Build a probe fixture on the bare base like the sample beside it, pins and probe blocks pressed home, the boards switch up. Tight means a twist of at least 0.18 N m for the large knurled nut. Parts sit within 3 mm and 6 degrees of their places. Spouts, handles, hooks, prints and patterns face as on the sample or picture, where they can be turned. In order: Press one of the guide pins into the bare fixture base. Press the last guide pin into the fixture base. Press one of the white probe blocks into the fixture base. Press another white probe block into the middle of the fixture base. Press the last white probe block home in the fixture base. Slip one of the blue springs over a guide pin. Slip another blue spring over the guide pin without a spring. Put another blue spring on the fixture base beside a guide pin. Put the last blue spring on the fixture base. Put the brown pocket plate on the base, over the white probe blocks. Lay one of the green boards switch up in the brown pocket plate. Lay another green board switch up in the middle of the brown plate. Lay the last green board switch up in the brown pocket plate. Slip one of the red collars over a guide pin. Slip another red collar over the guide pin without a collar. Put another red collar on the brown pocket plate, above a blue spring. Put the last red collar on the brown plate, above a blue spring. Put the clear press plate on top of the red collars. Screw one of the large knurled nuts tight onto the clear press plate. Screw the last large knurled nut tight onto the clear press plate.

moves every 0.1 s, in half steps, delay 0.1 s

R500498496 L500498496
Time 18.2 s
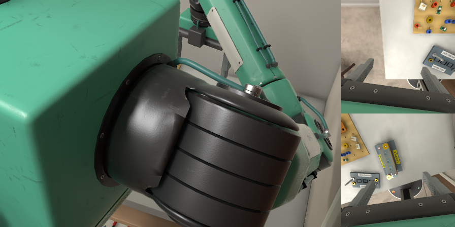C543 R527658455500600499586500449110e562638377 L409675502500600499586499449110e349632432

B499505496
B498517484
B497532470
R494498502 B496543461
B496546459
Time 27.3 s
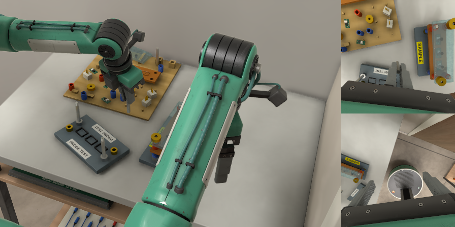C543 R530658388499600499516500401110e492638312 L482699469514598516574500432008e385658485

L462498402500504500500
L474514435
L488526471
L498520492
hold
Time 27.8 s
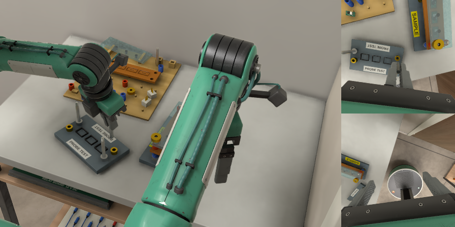C543 R529658388499600499516500401110e492638312 L474700449515598516572500430008e381662476

hold
hold
L500518500498500500500
L502538502e500500502
L500540502498500502500
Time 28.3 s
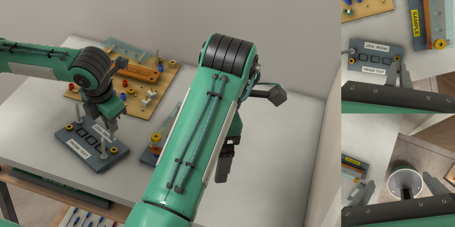C543 R530658388499600499516500401110e492638312 L475703449515598515572500430008e381663476

L498530500
L498520496
L498516496
L500514498
L500516500
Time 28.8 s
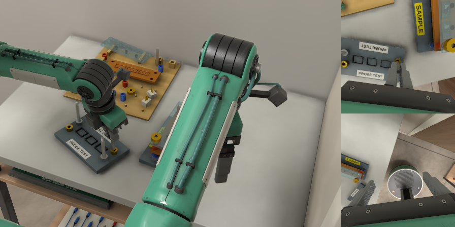C543 R530658389499600499516500401110e492638312 L475712449513598514572500430008e380663476

L498516500
hold
hold
hold
L498506498
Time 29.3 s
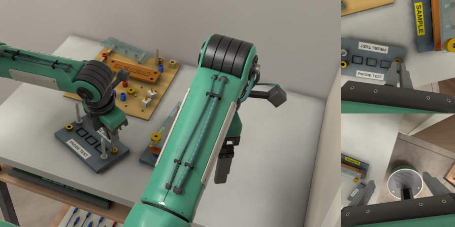C543 R529658388499600499516500401110e492638312 L475712449514598514572500430008e380663475

L498498498
L498488498
L498480498
L496482498
hold
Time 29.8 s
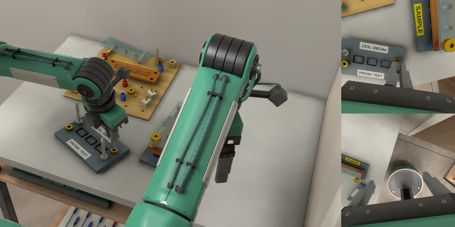C543 R530658389499600499516500401110e492638312 L475710449513598514572500430008e380663476

hold
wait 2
L500498496
hold
L500500496
hold
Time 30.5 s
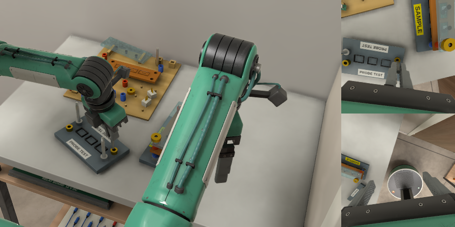C543 R530658389499600499516500401110e492638312 L475709449513598514572500430008e381663476

hold
hold
L500502500
L500508502502500498500
L498512500
L498512498
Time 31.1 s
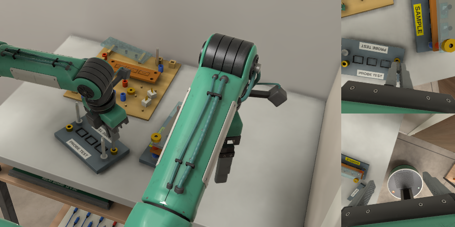C543 R530658388499600499516500401110e492638312 L475711449514598514572500430008e381663475

L498514498
L498516498
L498518500
hold
hold
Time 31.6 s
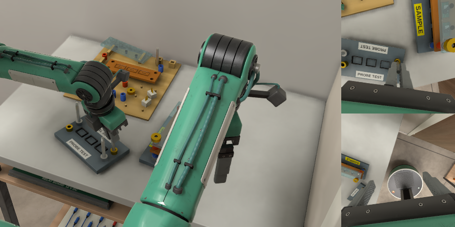C543 R529658388499600500516500401110e492638312 L475712449515598515572500430008e380663475

hold
L498508498
L498498498
L498490498
L498482496
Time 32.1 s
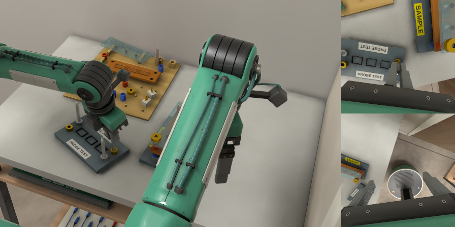C543 R530658389499600499516499401110e492638312 L475712449514598514572500430008e380663475

L498484496
L498490496
L498496498
hold
hold
hold
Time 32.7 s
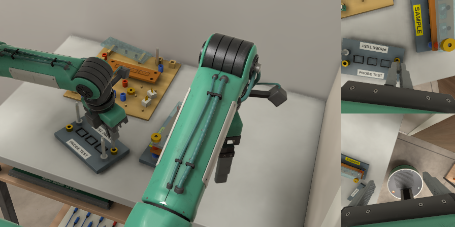C543 R530658388499600499516500401110e492638312 L475710449514598514572500430008e380663475

hold
L498498500
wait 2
L498498498
hold
L498502498
L498506498
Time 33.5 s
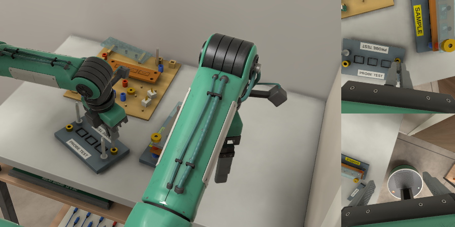C543 R530658388499600499516500401110e492638312 L475710450514598514572500430008e380663475

L498510498
L500512498
L500512498
L498514498
L498518498
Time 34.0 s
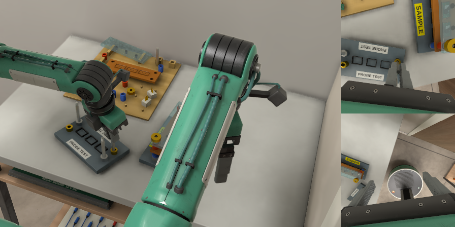C543 R529658388499600499516500401110e492638312 L475712450514598515572500430008e380663475

hold
L498518500498500502500
hold
hold
L498510498
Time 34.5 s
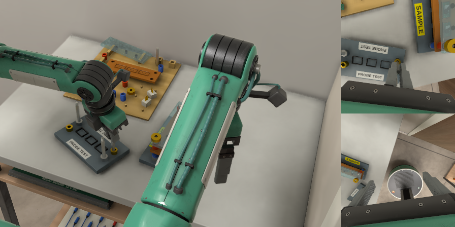C543 R529658388499600499516500401110e492638312 L475712450514598514572500430008e380663475

L498504498
L498504500
hold
L498502500
hold
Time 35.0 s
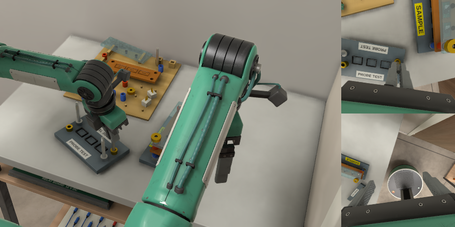C543 R530658388499600499516500401110e492638312 L475712450514598514572500430008e380663475

hold
L500502500
hold
L500502498
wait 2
L498506498
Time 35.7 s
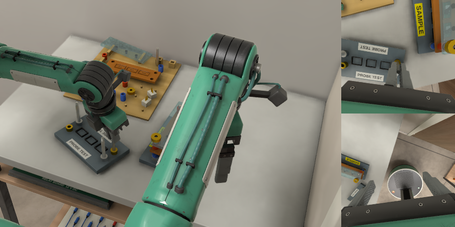C543 R530658389499600499516500401110e492638312 L475713450514598514572500430008e380663475

L498514498
L498512498
hold
hold
hold
L498508498
